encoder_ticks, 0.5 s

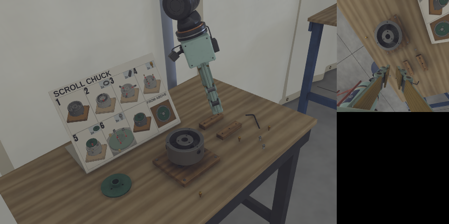R joints 66 36 111 -1 49 152, 282 -563 1050, -13 25 -96, -60 -79 -13, 24. Torso joints 223. Camera 922 -4 1597, -52 -65 -56, -75 66 -8
2794,2463,3311,2038,2605,3775,24,223

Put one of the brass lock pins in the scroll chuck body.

2870,2441,3542,2042,2226,3783,24,222
